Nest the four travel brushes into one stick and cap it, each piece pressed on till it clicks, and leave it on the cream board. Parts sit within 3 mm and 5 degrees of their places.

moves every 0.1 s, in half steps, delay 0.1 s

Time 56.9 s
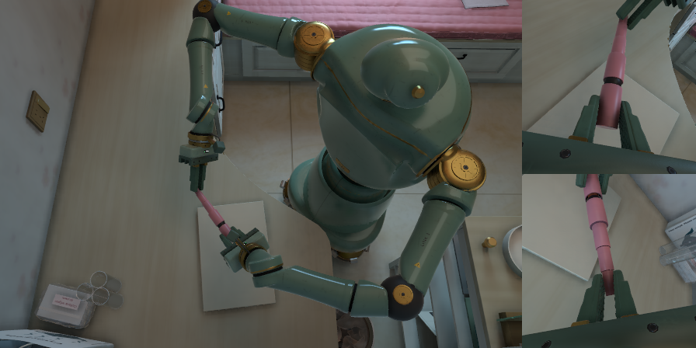C567 R460768348490563423444432452013e468720462 L482771318453567557580506559026e576719270

L495498511
L496498509
L495498511
L492498512
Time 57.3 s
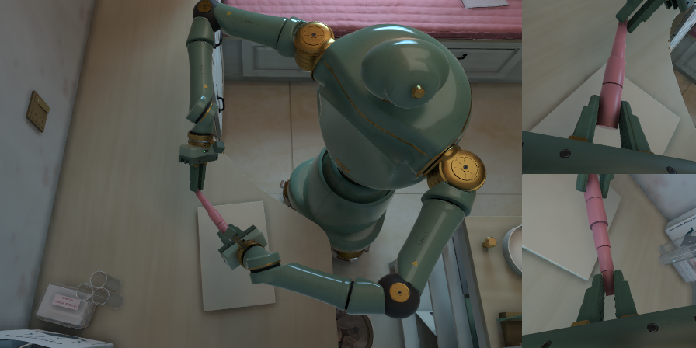C567 R460768349489563423444433452013e468720462 L480771319453567557580505560026e575719271

L492496514
L493496516
L493496516
R508498493498498499500 L491496520
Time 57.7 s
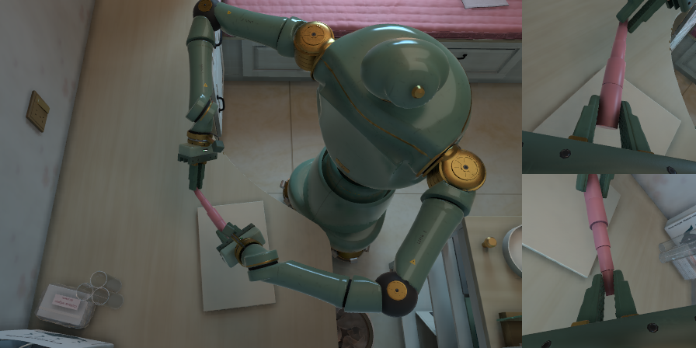C567 R459768350489564424444433452013e468720463 L479771320453568557580506560026e574719272

L490496522
L489496526
R503498499500500500500 L504498500
hold
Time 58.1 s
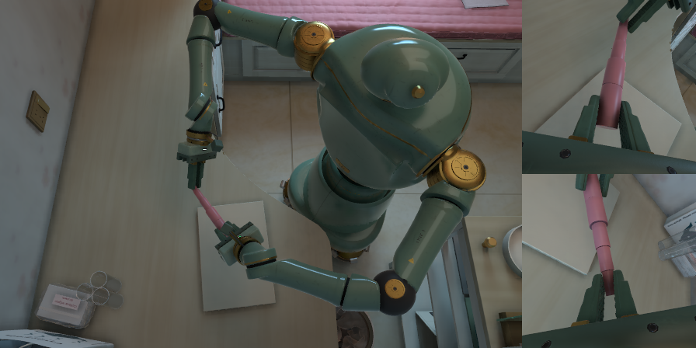C567 R459768350488564424443433452013e469719463 L479770321453568557580506560026e573718272

L503502499
L500500500498500499500
hold
hold
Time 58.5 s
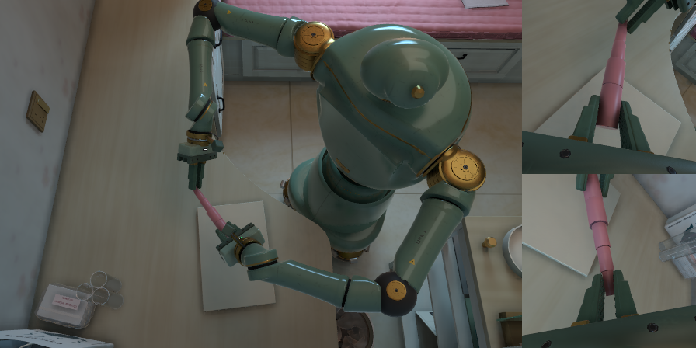C567 R459768350488564424443433452013e469720463 L479771321453567557580506560026e574719272

L504500500500500500500
L505500498
hold
L503498497
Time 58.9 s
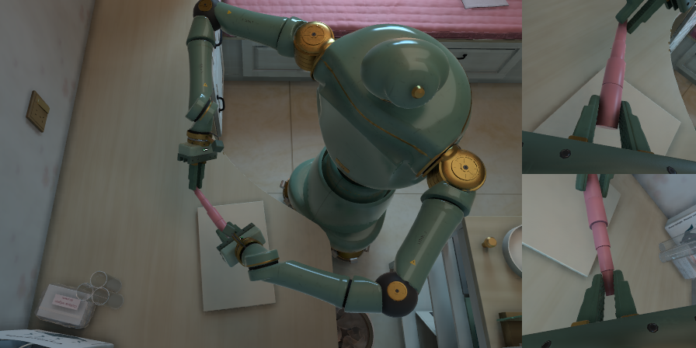C567 R459768350489564424444433452013e468720463 L480771320453567557580506560026e574719272

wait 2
R498500504500502500512
hold
R499498502
hold
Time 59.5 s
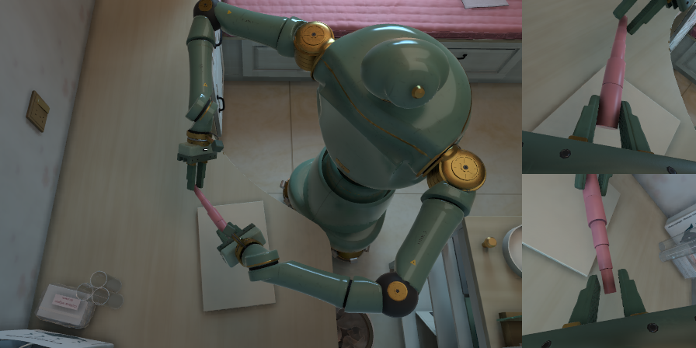C567 R459768350488564424443433453025e469720463 L480771320453568557580506559026e574719272

R502494505
R504484515
R506470527
R508460532 L502498501
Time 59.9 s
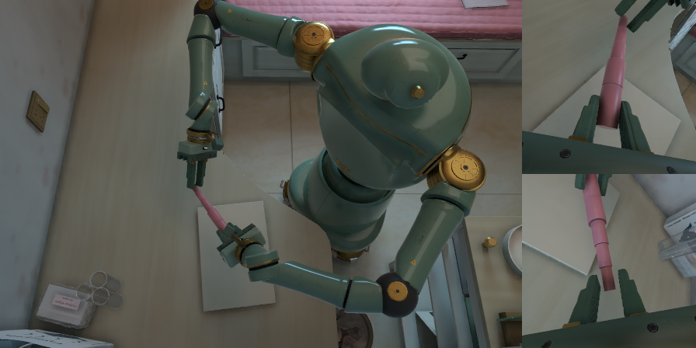C567 R459766352488564424443433453025e470718466 L480771320453568557580506559026e574719272

R508454532500498500540 L507502494
R507448529500498500540 L513506480
R506450520500500500540 L523510464501500498500
R503458512 L529516454500500496500
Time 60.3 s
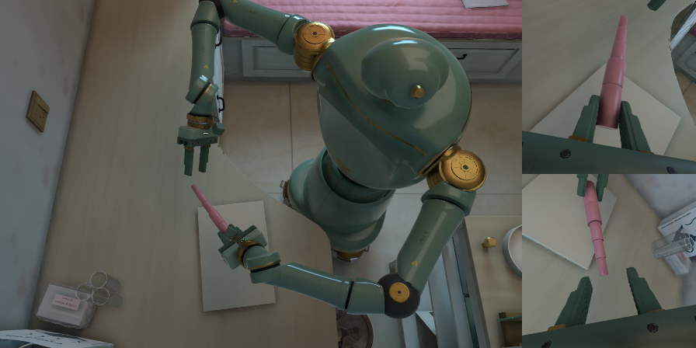C567 R460756359488564424443433452071e474715473 L482772317453568557580506560026e577720270

R501472507 L535522448500500496500
R500486504 L535524446498500495500
L535528446498500495500
L535532448498500495500
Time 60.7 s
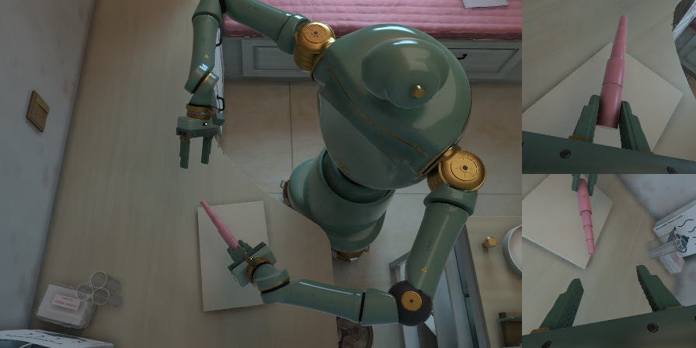C567 R460751360488564424443433452070e474714474 L489776306455570556580503560026e584722266

L532536453500500496500
L526538461500500496500
L519534473
L512526483
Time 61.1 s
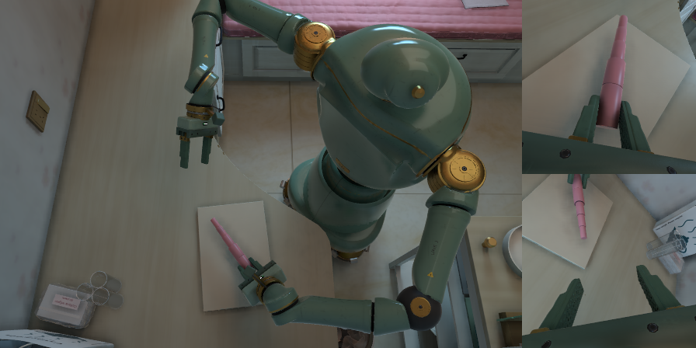C567 R460751360488564424443433452070e474714474 L496785297458571556580500560026e588726265

L507520490498500499500
L503514497
L500506500
hold
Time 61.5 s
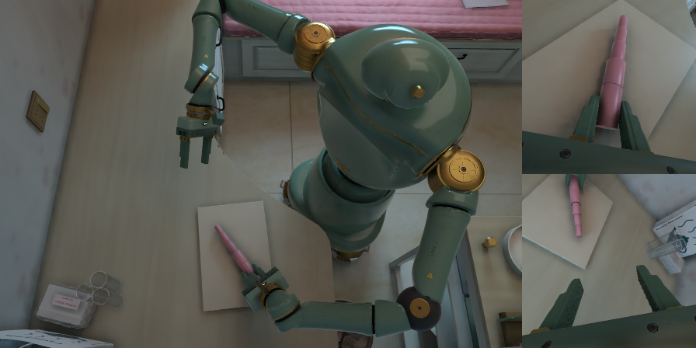C567 R460751360488564424443433452070e474714474 L497789295458572556580501559026e588727266

hold
hold
L502500501500500500512
hold
hold
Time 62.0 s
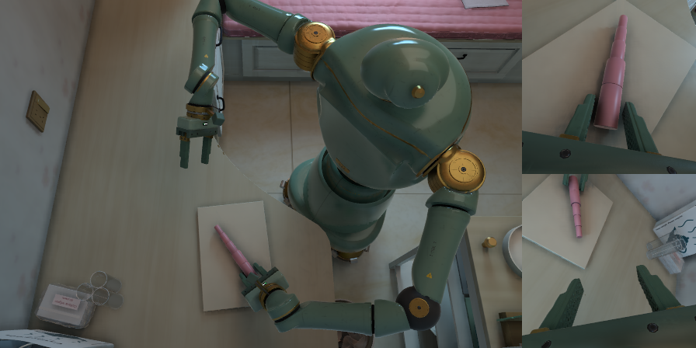C567 R460751360488564424443433452070e474714474 L497789295458572556580500559038e588727266

hold
L504492495
L509480489
L515466481
L520450474
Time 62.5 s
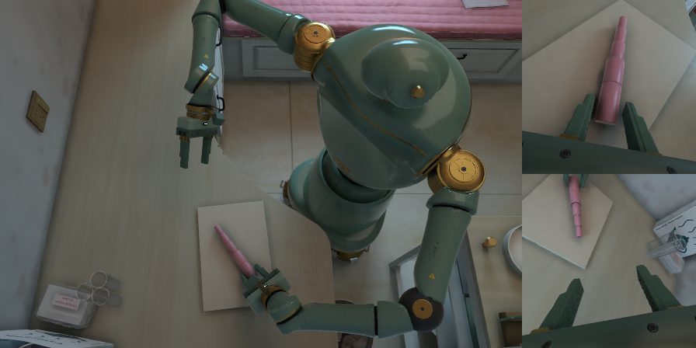C567 R460751360488564424443433452070e474714474 L499785293458572556580501559038e591725264

L522436470500500500532
L522426470e525456487
L518428475e522456490
L515436482
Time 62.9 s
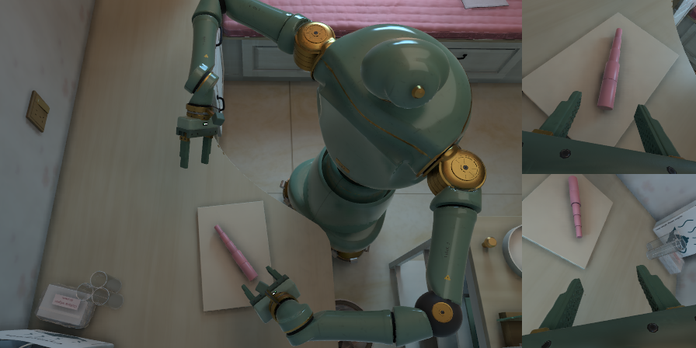C567 R460751360488564424443433452070e474714474 L503771287458572555580501560070e597717262

L509456491
L504478495
hold
hold
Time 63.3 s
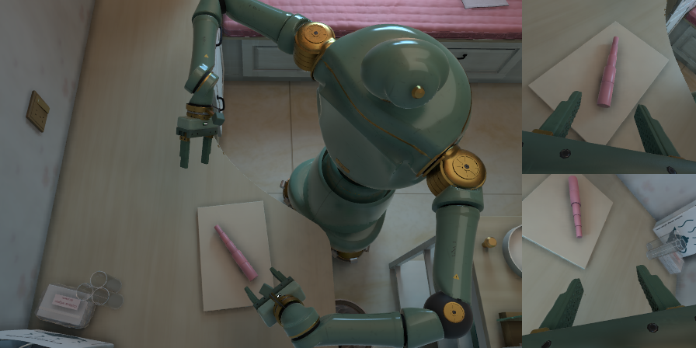C567 R460751360488564424443433452070e474714474 L504765285458572556580501560070e598714261

hold
hold
hold
hold
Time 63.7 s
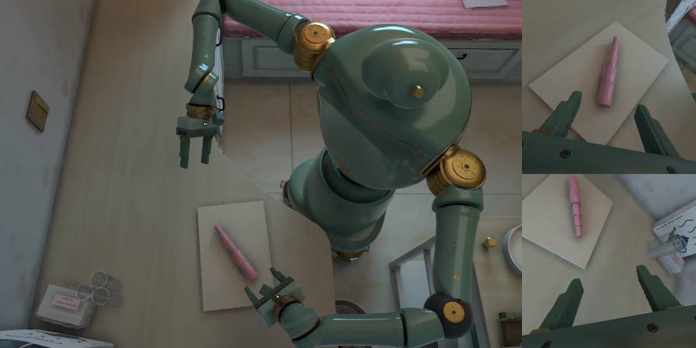C567 R460751360488564424443433452070e474714474 L504765285458572556580500560070e598714261

hold
hold
hold
hold
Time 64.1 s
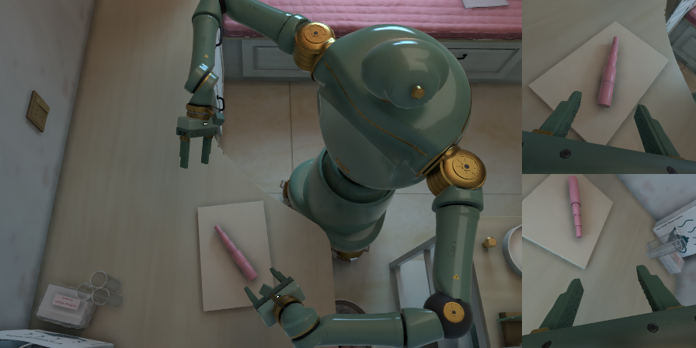C567 R460751360488564424443433452070e474714474 L504765285458572556580500560070e598714261

done
